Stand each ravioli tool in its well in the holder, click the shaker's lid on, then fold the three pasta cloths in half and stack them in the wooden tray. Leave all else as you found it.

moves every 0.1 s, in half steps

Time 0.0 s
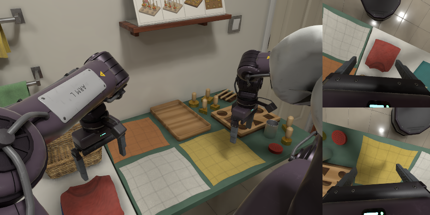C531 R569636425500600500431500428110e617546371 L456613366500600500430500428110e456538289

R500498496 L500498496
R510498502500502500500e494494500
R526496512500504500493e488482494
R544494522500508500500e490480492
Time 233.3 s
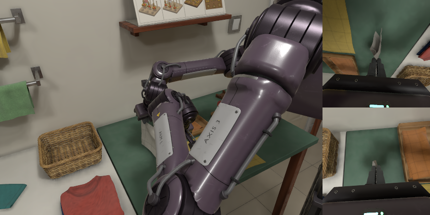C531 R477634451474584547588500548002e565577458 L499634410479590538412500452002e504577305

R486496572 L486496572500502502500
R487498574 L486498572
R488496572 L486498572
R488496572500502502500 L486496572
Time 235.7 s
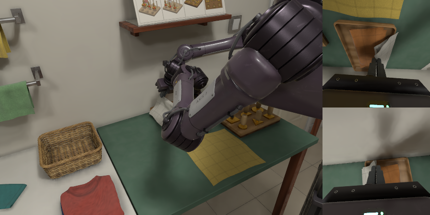C531 R495638513469584545588507547002e592564492 L517638472476590537411495454002e510586368

R528514512498500504500 L528514510498500504500
R526512510498500506500 L526514510
R526514510498500506500 L526514510500500504500
R524518510498500506500 L524516510500502504500
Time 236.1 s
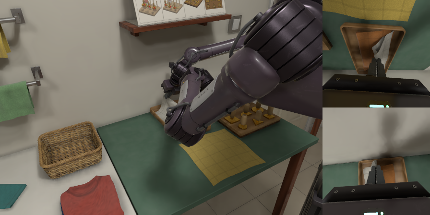C531 R501642516466583544588511546002e600564495 L523642475473589536412492454002e512585372

R522520508496500506500 L522520508498502504500e506486526
R522520508496498506500 L522522508498500504500
R522522508498500506500 L522522508498500504500
R522524506498500506500 L520522506
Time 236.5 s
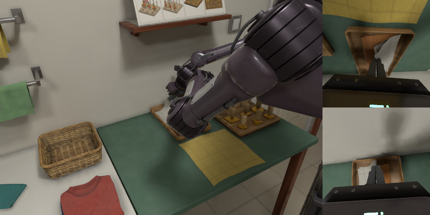C531 R506647519462583542587516546002e606563496 L527647478471589535412489454002e514583377

R520524506498500506500 L520524506500500502500
R518526506498500504500 L516526506500500504500
R516526506498500504500 L516526506
R514526506 L514526504498500502500
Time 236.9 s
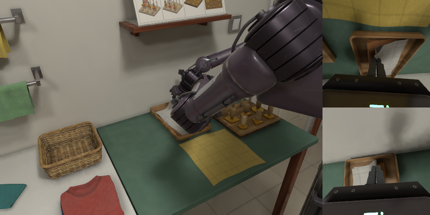C531 R510653521460582540587520546002e609564496 L531653480469589534412487454002e517582380

R512522504500500502500 L512522502
R508514500500500502500 L508516500
R504506498
hold
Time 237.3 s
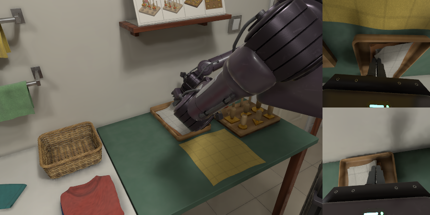C531 R511656522459582540586521546002e610565495 L532656480469589533412486454002e519582382

hold
hold
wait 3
R498496496 L500498496
hold
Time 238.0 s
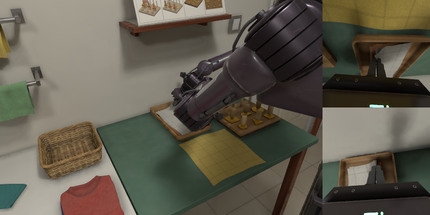C531 R511656521459582540586521546002e610565495 L532656480469589533412486454002e519582382

hold
L500498496
hold
R502498496500500500533 L500498496500500500533
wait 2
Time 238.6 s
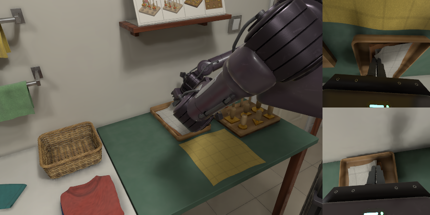C531 R511656521459582540586521546002e610565495 L532656480469589533412486454002e519582382

R500498498
hold
hold
hold
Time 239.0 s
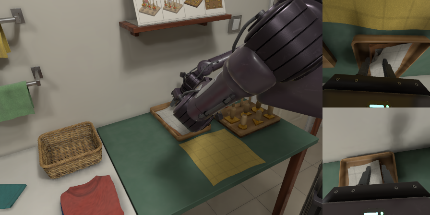C531 R511656521459582540586521546035e610565495 L532656480469589533412486454035e519582382

hold
hold
hold
R502492498 L502490498
R504484500 L500482498502500498500
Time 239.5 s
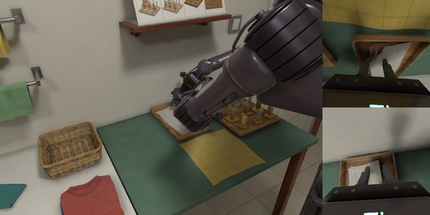C531 R511656521459582540586521546035e610565495 L533655480469589534412487454035e519582382

R504476500 L498474496502500496500
R504472498502500498503 L496470492502500494491
R502470498502500496500 L490472486504498494500
R500470496502500494506 L484480480504498494481
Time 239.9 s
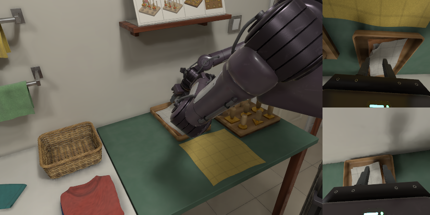C531 R511650522461582541587519546041e612563496 L531649478473589536412491454030e516584378

R498472494504500492500 L482492476504500492500
R498472492506500492503 L482502474504500492486e476502474
R498470492504500492500 L482512476504500494500
R498472494504500492500 L482516480504500494500
